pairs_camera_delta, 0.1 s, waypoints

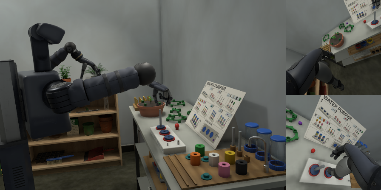R 107 47 1362, 8 97 21, 99 -6 -11, 35, tips 15 22 124, 24 72 126, 6 72 125, -10 41 62, -22 40 56. L -345 -118 1628, 5 98 20, -93 12 -36, 96, tips 15 12 123, 21 -106 124, 4 -106 125, -13 -107 122, -28 -104 102. Base. Camera 502, -5 -98 -20

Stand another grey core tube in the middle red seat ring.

R: position x=+65 y=+14 z=-67 rotation rx=+0.0 ry=-0.2 rz=+0.0 grip=+1 thumb thumb_x=+0 thumb_y=+0 thumb_z=+0 index index_x=+0 index_y=+0 index_z=+0 middle middle_x=+0 middle_y=+0 middle_z=+0 ring ring_x=-1 ring_y=+0 ring_z=+3 little little_x=+0 little_y=+0 little_z=+3 | L: position x=+1 y=+0 z=-1 rotation rx=-0.2 ry=-0.1 rz=+0.0 | base forward=+0 left=+0 turn_left=+0.0
